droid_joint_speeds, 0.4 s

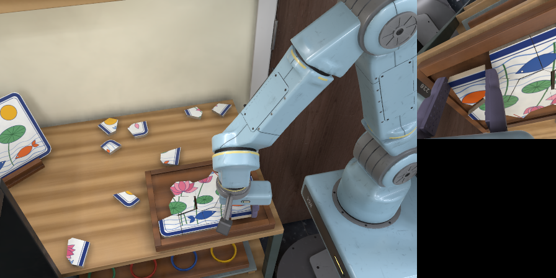R joints -10 18 -7 131 -5 37 92, 421 24 908, 0 0 -100, 98 -22 0, 44. Torso joints 469. Base. Camera 568 486 1648, -14 -67 -73, -98 21 -1

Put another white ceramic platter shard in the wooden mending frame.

[-0.01, 0.00, 0.01, 0.00, 0.00, 0.00, 0.00, 0.46, 0.000, 0.000, 0.000, 0.000]
